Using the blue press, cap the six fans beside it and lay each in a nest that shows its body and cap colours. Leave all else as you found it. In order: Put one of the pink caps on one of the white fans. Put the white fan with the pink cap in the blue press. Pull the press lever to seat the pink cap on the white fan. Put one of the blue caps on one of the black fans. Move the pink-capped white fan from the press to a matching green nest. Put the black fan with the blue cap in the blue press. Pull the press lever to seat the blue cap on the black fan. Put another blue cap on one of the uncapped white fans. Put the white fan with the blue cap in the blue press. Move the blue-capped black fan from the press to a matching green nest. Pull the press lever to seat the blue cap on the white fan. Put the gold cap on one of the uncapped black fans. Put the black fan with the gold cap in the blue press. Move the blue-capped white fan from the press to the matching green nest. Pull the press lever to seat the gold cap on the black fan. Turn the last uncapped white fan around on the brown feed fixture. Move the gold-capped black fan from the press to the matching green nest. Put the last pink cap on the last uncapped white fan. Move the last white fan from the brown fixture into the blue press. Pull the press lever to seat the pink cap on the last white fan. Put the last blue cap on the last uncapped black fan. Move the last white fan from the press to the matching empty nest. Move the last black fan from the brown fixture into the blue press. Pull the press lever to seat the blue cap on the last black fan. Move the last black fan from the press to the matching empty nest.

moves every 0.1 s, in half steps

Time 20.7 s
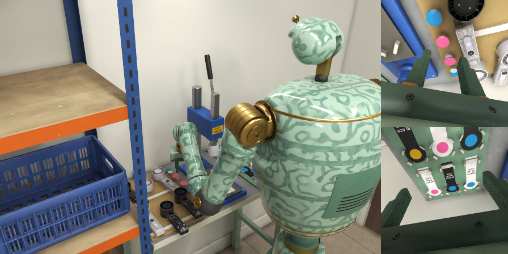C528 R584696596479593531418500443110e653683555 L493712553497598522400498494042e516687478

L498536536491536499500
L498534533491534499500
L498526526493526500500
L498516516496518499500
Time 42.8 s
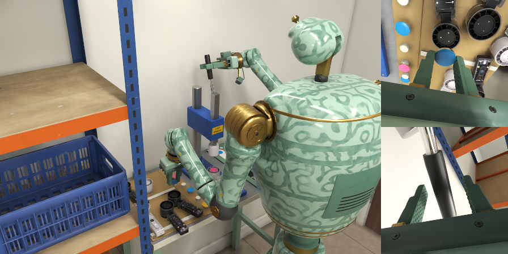C528 R514612596407508465532472409055e612648578 L484710532491599513419500442029e529690476

R580514516499504494500e557532514
R575538496497510483500e567544507
R559564474496516475500e567552497
R546580457497520470500e564554487
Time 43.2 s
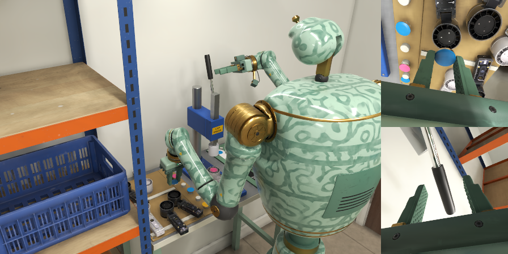C528 R529620596406517472522468408055e625657579 L484710532491599513419500442029e529690476

R541584454496522468500e561548485
R543584452496522468500e558540485
R544586453496520468500e556536484
R547584453496520468500e552530483
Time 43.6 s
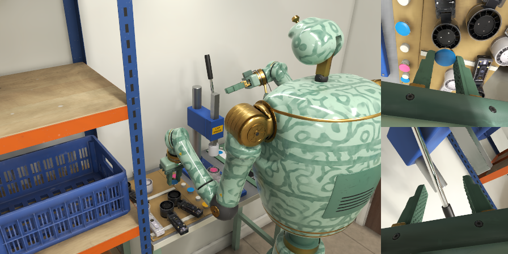C528 R538638586408538487498463407055e638666575 L484710532491599513419500442029e529690476

R545586451496522468500e547528483
R541584454497522470500e539524484
R539584454495520469500e530520482
R532584456496520468500e516516482
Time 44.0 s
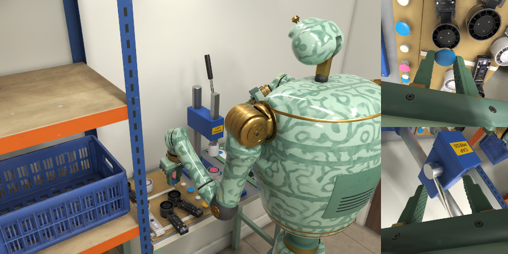C528 R547656577418557500475464410055e646672571 L484710532491599513419500442029e529690476

R525584456496522468497e505516479
R516584457496522468500e492518477
R510582460496522468500e481518476
R501584461495522469500e468518472
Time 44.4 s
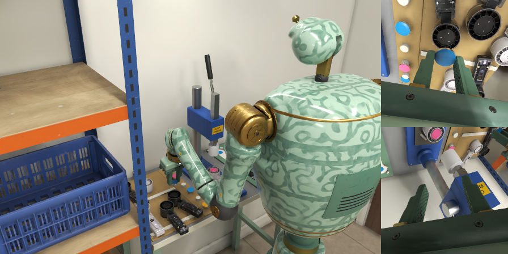C528 R551673568434574511453470417052e645676566 L484710532491599513419500442029e529690476

R493584462497522470500e462518467
R484582464496522468500e451514462
R477582463496522468500e442512457
R470582463495522469500
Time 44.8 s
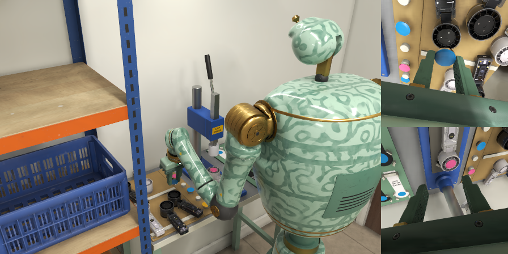C528 R548691560455587518434481427052e635679558 L484710532491599513419500442029e529690476

R464582464497522470500
R460578466497522470500
R460574466496520472500
R470556473498514479500
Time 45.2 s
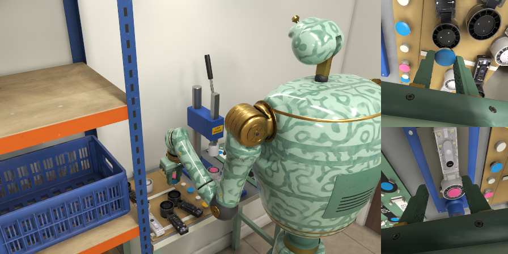C528 R540708552478595521421495439052e620679548 L484710532491599513419500442029e529690476

R480536483499510487500e465484494
R492516494e484488508
R498504499498502499500
hold
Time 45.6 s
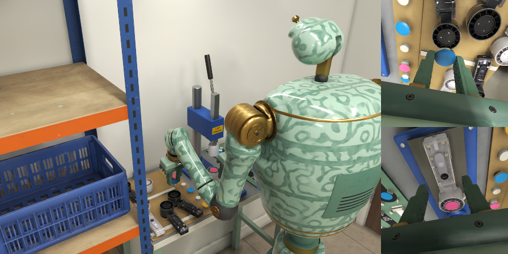C528 R537713550485597522418500443052e616677547 L484710532491599513419500442029e529690476

hold
R499516502 L500516500
R498534506 L502534501
R496552509 L500550500
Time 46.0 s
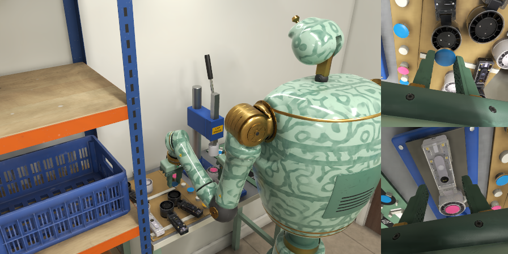C528 R537717551486597521418500443052e616677548 L484714532491599512419500442029e528690473

R496560509499502502500 L500556500
R496552509 L500544500
R495536506 L500528500
R498516503 L500514500
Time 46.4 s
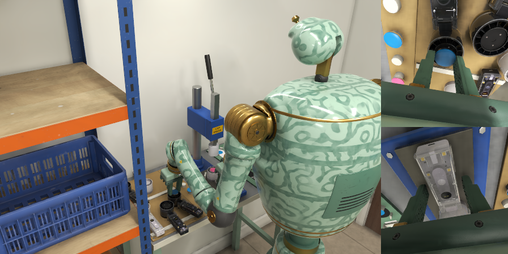C528 R536728553485597521418500443052e616676549 L484724532491599513419500442029e526689467

hold
hold
hold
R501500498500500500478
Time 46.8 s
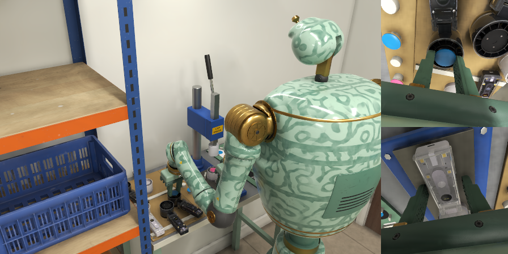C528 R536728553485597521418500443052e616676549 L484724532491599513419500442029e526689467

hold
hold
hold
L500500500500500500510
R500500500500500500494 L500500500500500500504
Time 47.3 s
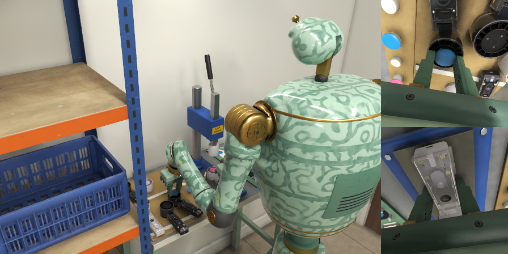C528 R536728553485597521418500443035e617676549 L484724532491599513419500442031e526689467

hold
hold
R501492498
R504478495e500498503
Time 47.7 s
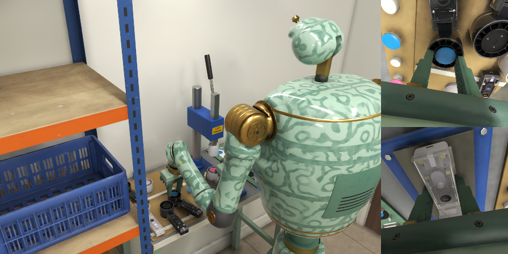C528 R536728553485597521418500443035e617676549 L484724532491599513419500442033e526689467

R516466502e513502509 L501490498500500500508
R537460520 L501474498
R556466541 L512466484503502502513
R567482561 L530470460506504505500
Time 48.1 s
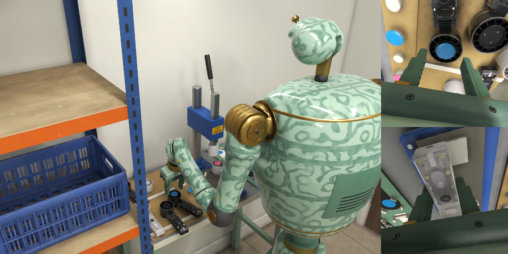C528 R543721556485597521418499443035e623678552 L485720531490599514418500442052e527689467

R573494573 L546482434508502506500
R573498576e573500546 L553498420508502506500
R573498576 L549506427508502506500
R570498576 L536506447505502504500
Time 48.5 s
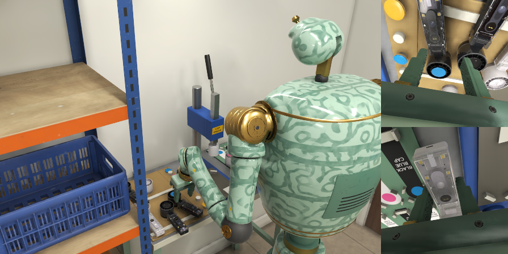C528 R558720572485597521418499443035e638678561 L495718516486597520417500444052e538687447

R567500581 L521504468503502502500
R559502585 L509502487
R548502590503500500500 L502500497
R536504596
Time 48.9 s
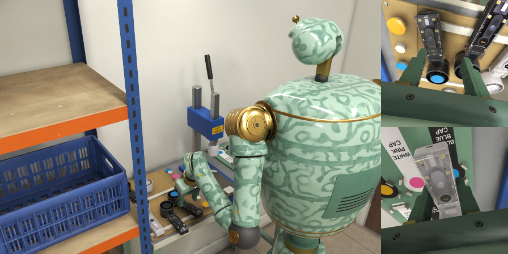C528 R570721587485597520418499443035e650675568 L498719512485596522417500445052e541685441

R526506601
R519506603
R514506602
R513506601
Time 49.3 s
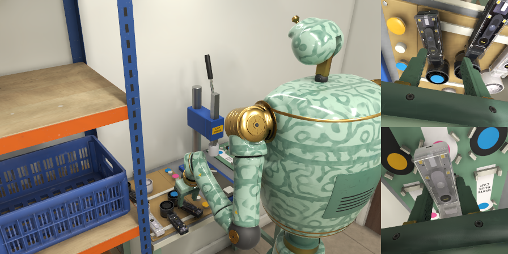C528 R576723612486597521418500443035e651670574 L498719512485597522417500445052e541685441

R511506600
R510506599
R509504583502500501500
R505502558
